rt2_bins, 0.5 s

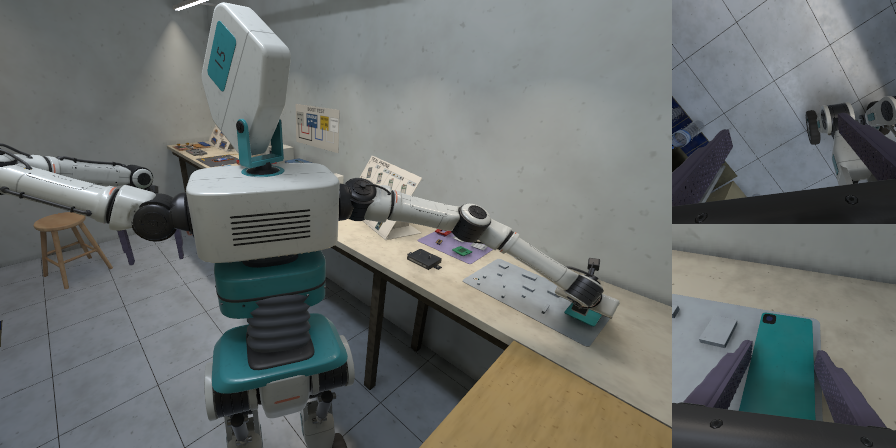R -190 -904 839, 32 -76 -57, -92 -39 1, 76. L 287 326 914, 0 0 -100, 0 -100 0, 128. Base. Camera -704 60 1446, 86 -28 -42, -29 -96 2

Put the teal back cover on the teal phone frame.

0 136 132 213 128 127 126 110 128 128 128 128 128 128 0 128 128 128
